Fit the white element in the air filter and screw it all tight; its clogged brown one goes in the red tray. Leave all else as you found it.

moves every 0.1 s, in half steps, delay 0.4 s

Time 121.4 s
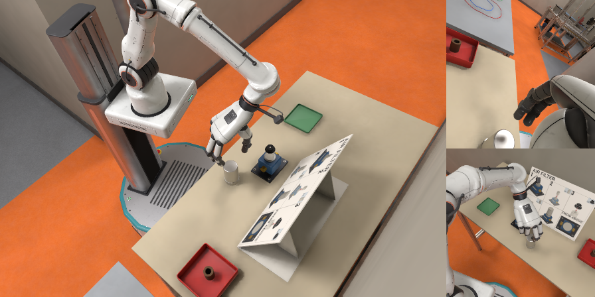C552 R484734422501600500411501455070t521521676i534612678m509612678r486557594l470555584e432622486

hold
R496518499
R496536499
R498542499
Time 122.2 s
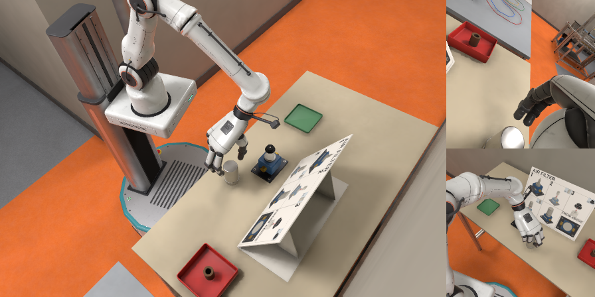C552 R482747422499600500418500442070t521521676i534612678m509612678r486557594l470555584e434622486

R499506502t500507500i500490500m500490500r500500501l500500501
Rt500509501i500489501m500489501
Rt500510500i500495500m500490500
R498498499t500497500i500501500m500495500
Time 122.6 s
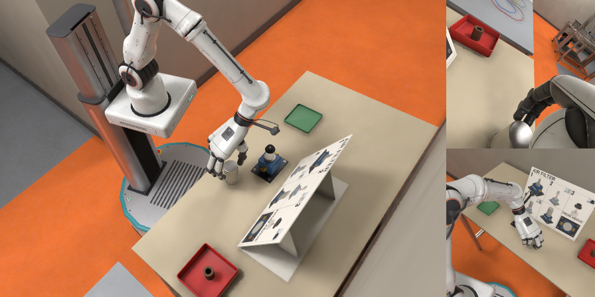C552 R482752422499600500418500443060t522526676i534607678m509609677r486557593l470556583e436624484

Rt500506498i499495498m500498498r500500498l501500499
Rt501515497i499490498m500495497r500500496l501500496
Rt502523495i499488498m500492497r500500496
Rr500500496l501501496
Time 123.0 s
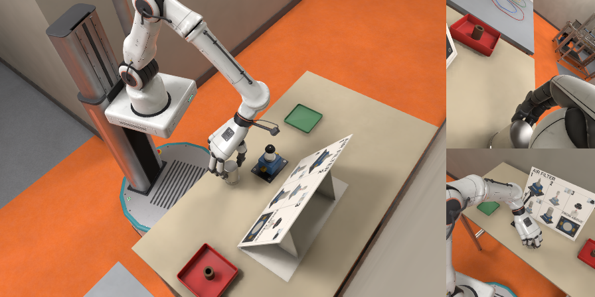C552 R482753422500600500418500443048t521530677i534600678m509598678r486557594l470556585e437624484

Ri498488498m499490498r500500496l501501496
R499496502i498488497r500500496
R499474502500492500500r500501496l500501497
R497448501501484498500m500491497r500501496l500501497
R497434501501474498500
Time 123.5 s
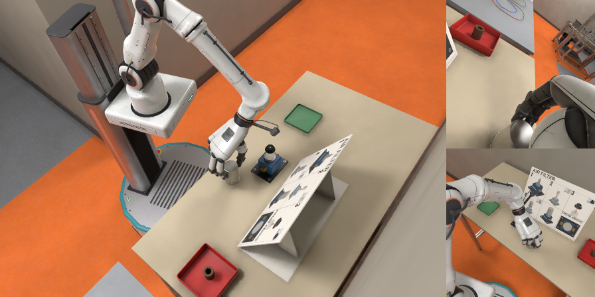C552 R482753422500600500418500443044t521533676i534598678m509598677r486557590l470556581e437624484

R497436501500466500500r499501496l500501497
R500436500500462500500
R500436500500462500500
R498438499500464500500r500502499l500501499
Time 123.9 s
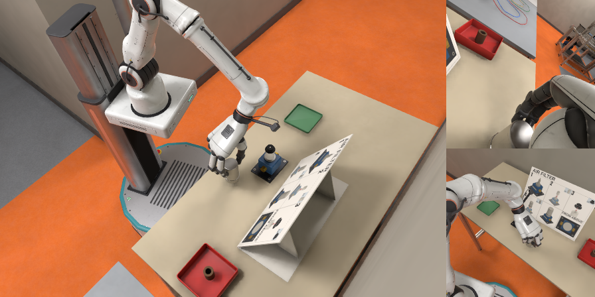C552 R482748422500600500422500438044t521532676i534598678m508598678r486558584l470558576e433622487

R500440500500464500500
R505440503500464500500
R513444506500464500500r499502499
R529450510498462499500
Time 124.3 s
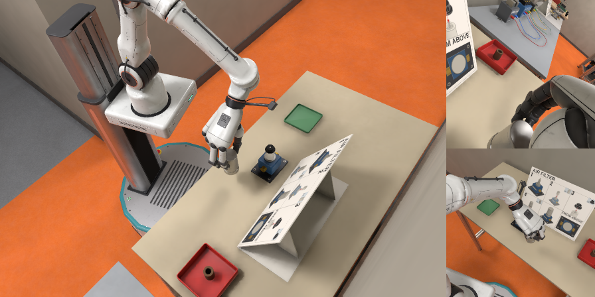C552 R482732422500600501445500417044t521532676i534598678m509598678r486558581l469559573e417615496

R542462513498462499500
R551478517500462500500
R556490518501462498500
R556496518501462498500
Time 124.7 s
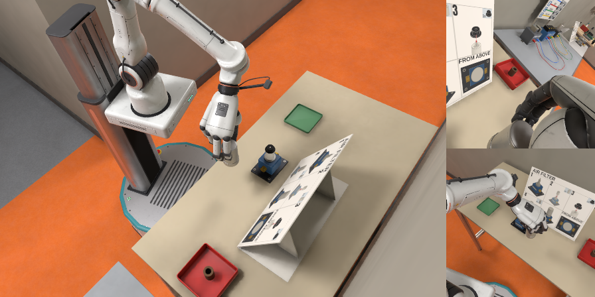C552 R483721422500600500466500406044t521532676i534598678m509598678r486560580l469559573e408614500

R556498520501462498500
R558500521502464497500
R557500519502462497500
R556498518499462497500
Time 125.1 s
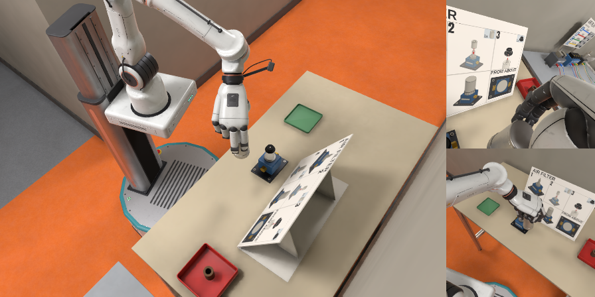C552 R496716426499600500499500400044t521532676i534598678m509598678r485561580l469560573e406614502

R554500519499464497500
R547512516502470497500
R534524513502476497500
R517518507
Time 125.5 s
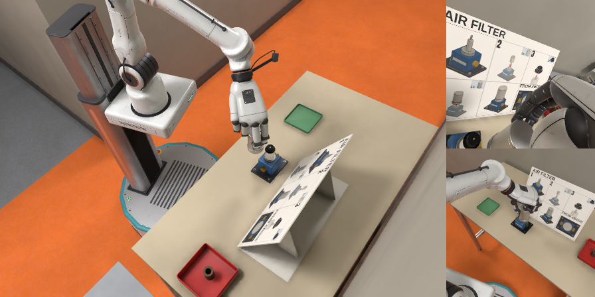C552 R507716430499600500523501403044t521532676i534598678m509598678r485561580l469560573e408614501

hold
R498498499499500497500
hold
R497500501501500498500
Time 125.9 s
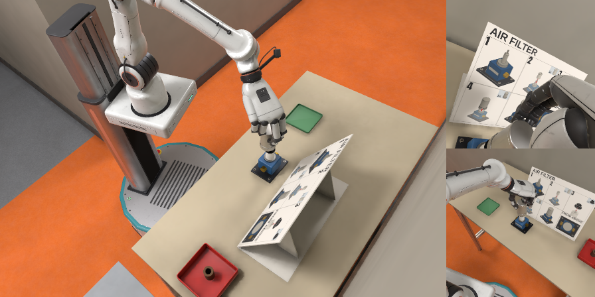C552 R517718433499600500546500411044t521532676i534598678m509598678r485561580l469560573e411614500

hold
hold
R499506497
R501516496
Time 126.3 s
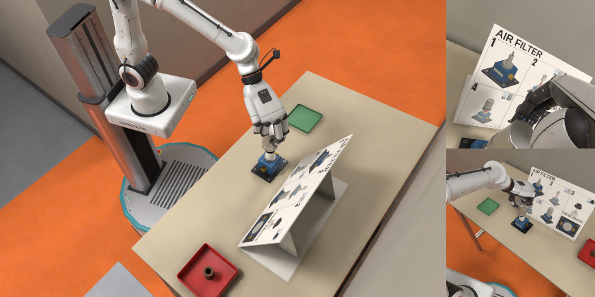C552 R518719434500600499547500412044t521532676i534598678m509598678r485561580l469560573e412614500

R501528496
R498536499
R497540501
R497538501
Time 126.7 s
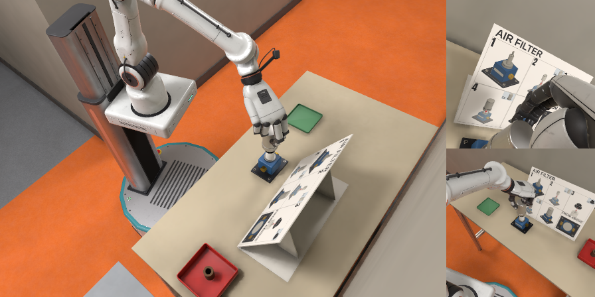C552 R518720433500600500547500412044t521532676i534598678m509598678r485561580l469560573e413614499

R497534501
R497530501
R498524499
R498518499
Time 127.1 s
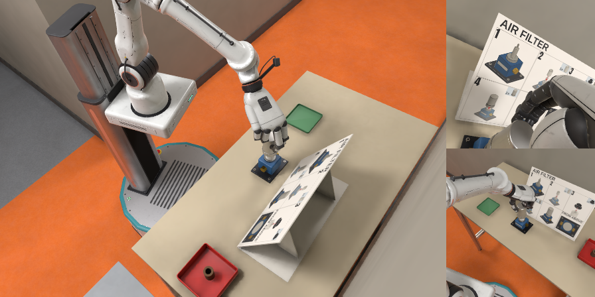C552 R518728433500600500547500412044t521532676i534598678m509598678r485561580l469560573e415615498

R497514501
R497512501
R497506501500510500500
R498504499500526500500
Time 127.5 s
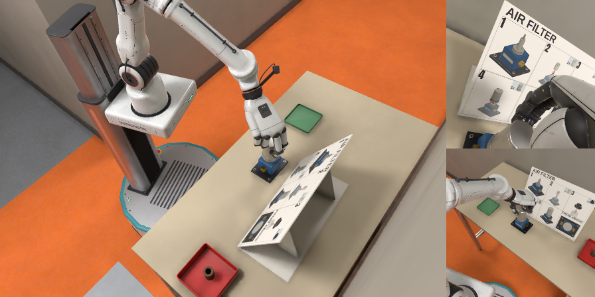C552 R518735433500600500547500412044t521532676i534598678m509598678r485561580l469560573e419616496

R498504499499556502500
R498504499499582502500
R498504499499598502500
R498504499499600502500
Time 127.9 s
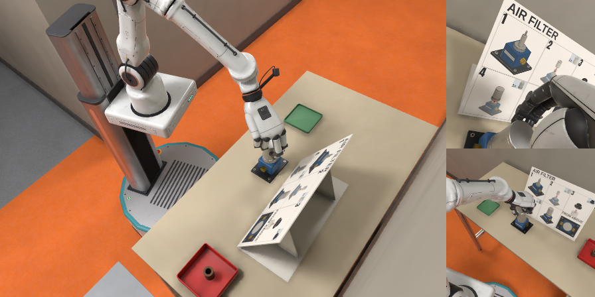C552 R518737433501600500542500409044t521531676i534597678m509596677r485561580l469560573e421616496

R498504499501604503500
R498504499501606503500
R498504499501608503500
R498504499501608503500
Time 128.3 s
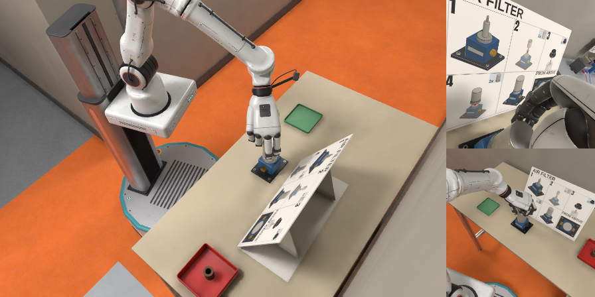C552 R518737433501600500482500402044t520531676i534596678m509596677r485561580l469560573e436622494

R498504499502606501500t505522496
R498504499502608501500
R498504499503610499500
R498504499503606499500
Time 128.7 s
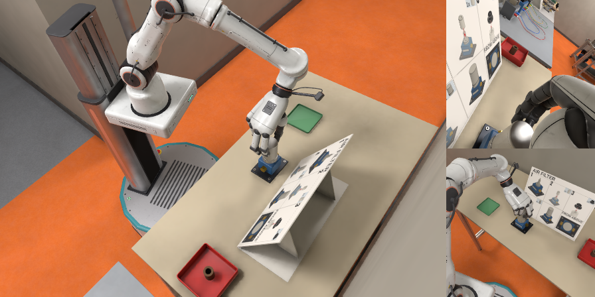C552 R518737433501600499423500436044t520531676i534596678m508597677r485561580l469560573e450631488

R498504499503604499500
R498504499501604498500
R497504501501600498500
R497504501501596498500
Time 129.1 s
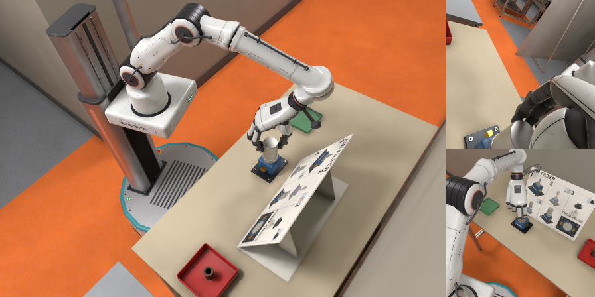C552 R518737433500600499402500521043t520532676i534597678m508598678r485561580l469560573e462647474

R497504501502580497500
R496504499502544497500
hold
R497504501
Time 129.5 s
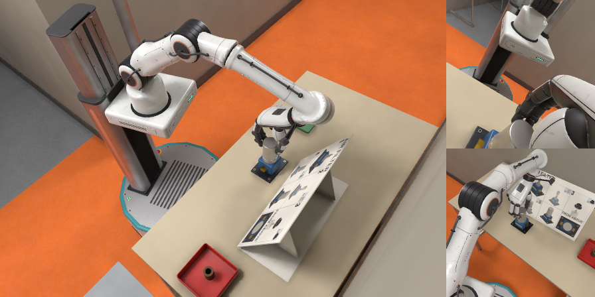C552 R518737434499600498436501577044t521532676i534597678m508597677r485561580l469560573e459649466

hold
R497504501501498498500t503513498i499493499m500495499
R497502501t500502500i500499500m500499500
R497500501500496500500t500499500i500501500m500501500
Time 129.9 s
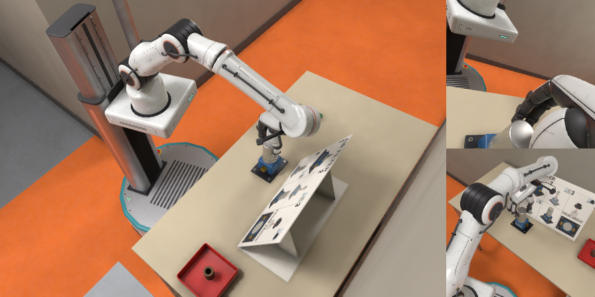C552 R518737433499600499469500595044t521532676i534597678m508598677r485561580l469560573e454646464

R497502501500496500500t500499500i500501500m500501500
R497502501500482500500t500498500i500502500m500502500
R498500499501446498500t500498500i500502500m500502500
R498498499500416500500t500495500i500506500m500506500r500498503l501498503
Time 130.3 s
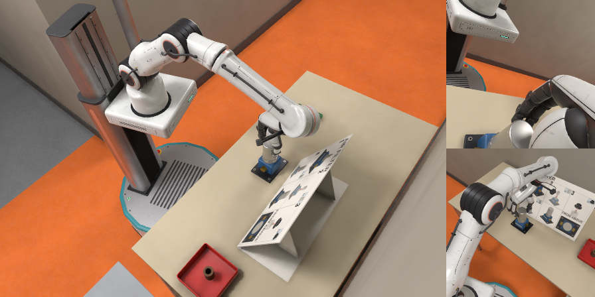C552 R518737434500600500468500595045t521531677i534598678m508598678r485561580l469560573e454646464

R500498500499404502500t500497500m500506500r501496505l500498504
R501498503499398502500t500499500m500504500r501496506l501497508
R501498503499392502500r500499508l500499505
R499498502499392502500m501499500r500500506l500500504
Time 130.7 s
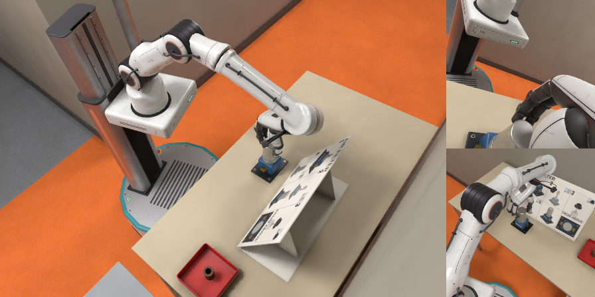C552 R518738433501600500450501587050t521529677i534601678m508601678r485561580l469560573e457647464

R499496502498392503500i499500500r500501505l501500502
R499496502498392503500r500500503l501500502
R499496502499390502500r500500503l501500502
R497496501499392502500l500500502
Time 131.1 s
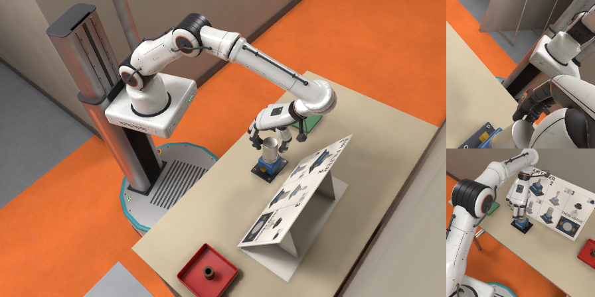C552 R518738433502600501404502529058t521526677i534606678m508606678r486557587l469556580e461647473

R499494502498392499500l500499502
R498494503498394499500
R496496502498396499500l501499501
R498496503501400498500
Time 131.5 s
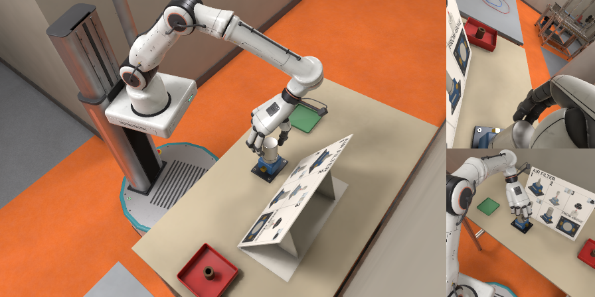C552 R518738433500600501419501442057t521527677i533606678m509605678r486557593l470556583e450631488

R496496502501402498500
R496496502501406496500
R495496504501422496500t500505500i500495500m500495500
R496496502501458496500t500511500i500489500m500490500
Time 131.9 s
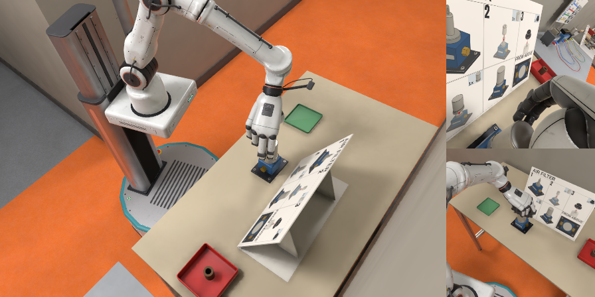C552 R518738433499600501485500401057t521527677i533606678m509605678r486557594l470555585e432620494

Rt501504500i500498500m500498500r500500499l500500499
R498496499499504497500t501508499i500497499m499498499r500500496l500501497
R497498501498526499500t501514497i499495498m499495498l501500496
R500498500500560500500t501515497i499493499m500494498r500500496l501501496
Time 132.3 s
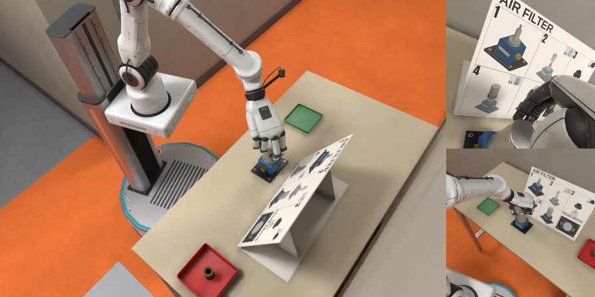C552 R518738434499600500542501409055t521528677i533604678m509604678r486557594l470555585e421616496

R503498499500586500500t502516496i499491498m500493498r500500496l501501496
R503498499499596502500r500500496l501501496
R503498499499600502500t503517497r499501496l500501497
R503498499499604502500r499501496l500501497
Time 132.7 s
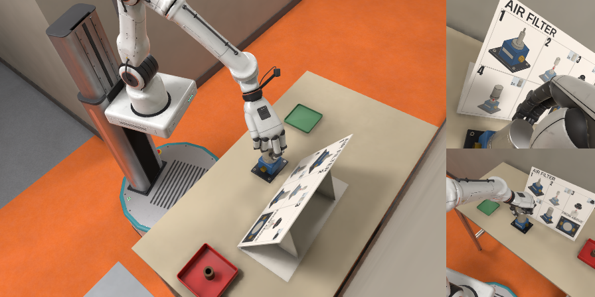C552 R517737434500600500534500406045t521533676i533601678m509599677r486557590l470556581e423617496

R502496497499608502500
R502498497501608503500r500501496l500501497
R502498497501610503500
R501498496502608501500
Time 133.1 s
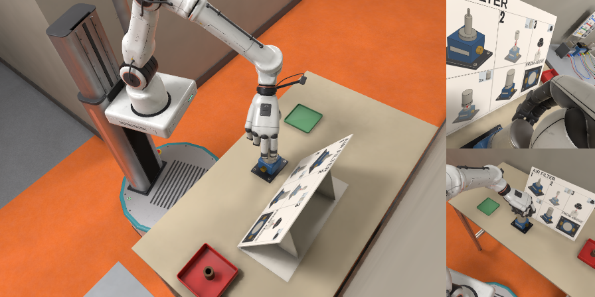C552 R518738434501600500473501404045t520533676i534599678m509598677r486557586l470557577e436622494

R501498496500610500500t505517496r500502498l500501499
R499498494500608500500
R499500494500608500500
R498498496501606498500
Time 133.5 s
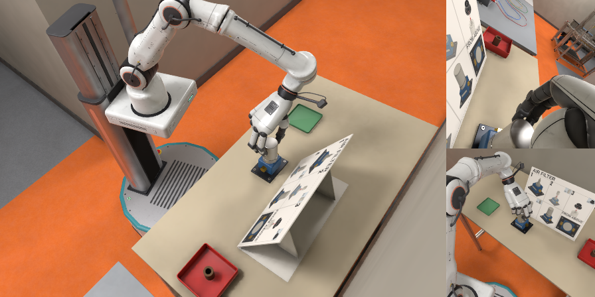C552 R518738434500600500412500452044t519533677i534600678m509599677r486558581l469559574e454635486

R496498495501604498500
R496498495502602497500
R495498497502598497500
R495498497502574497500
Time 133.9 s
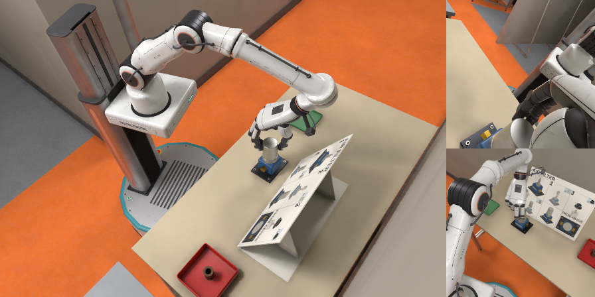C552 R518738434499600499405500533044t519534676i534600678m509599678r486560580l469560573e462648473

R495498497502538497500
hold
Rt505516497r499501499
hold
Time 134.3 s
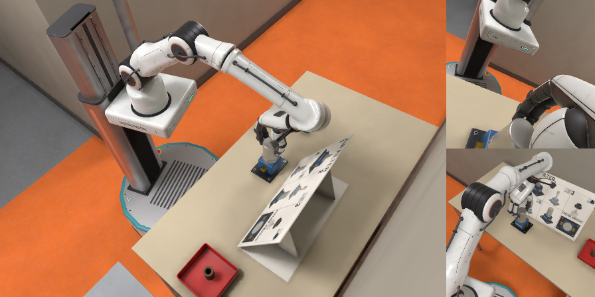C552 R518738433499600499460500592044t520534676i534600678m508599677r486560580l469560573e456647463

Rt502508499i499495499m500496499
R496498499500498500500t499500500i500499500m500499500r501499500
R496498499500496500500t500499500i500501500m500501500
R497498498500494500500t500499500i500502500m500502500
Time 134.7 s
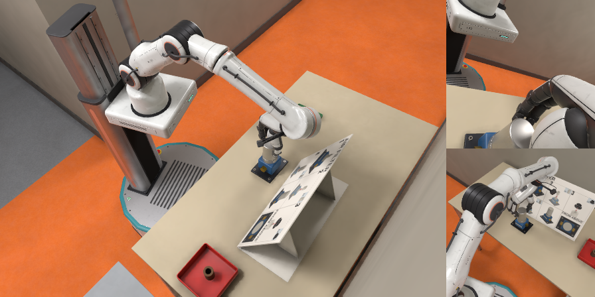C552 R518738433500600500468500595044t520534676i534600678m508599677r486560579l469560573e455647463

R497498498500474500500t501499500i500502500m500503500
R498498499501440498500t501498500i500503500m500502500
R501500503500414500500t500497500i500503500m500502500
R502500504499402502500i500501500
